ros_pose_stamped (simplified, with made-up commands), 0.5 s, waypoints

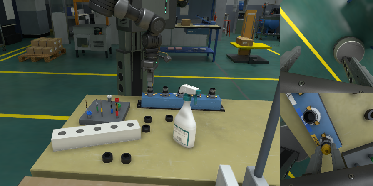R 417 -274 123, 0 0 -100, 57 -82 0, 20. L 376 510 441, 0 0 -100, 0 -100 0, 110. Base. Camera 1182 -933 503, -73 56 -39, 61 79 0
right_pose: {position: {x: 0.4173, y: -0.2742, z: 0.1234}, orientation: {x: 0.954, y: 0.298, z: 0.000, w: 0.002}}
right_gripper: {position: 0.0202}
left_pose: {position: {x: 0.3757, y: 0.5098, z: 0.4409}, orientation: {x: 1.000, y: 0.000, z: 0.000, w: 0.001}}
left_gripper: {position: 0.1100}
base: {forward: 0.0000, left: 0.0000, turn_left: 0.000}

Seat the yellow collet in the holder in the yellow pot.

right_pose: {position: {x: 0.4171, y: -0.2745, z: 0.1163}, orientation: {x: 0.954, y: 0.299, z: -0.001, w: -0.001}}
right_gripper: {position: 0.0342}
left_pose: {position: {x: 0.3754, y: 0.5098, z: 0.4410}, orientation: {x: 1.000, y: 0.000, z: 0.000, w: 0.000}}
base: {forward: -0.0003, left: 0.0000, turn_left: 0.000}
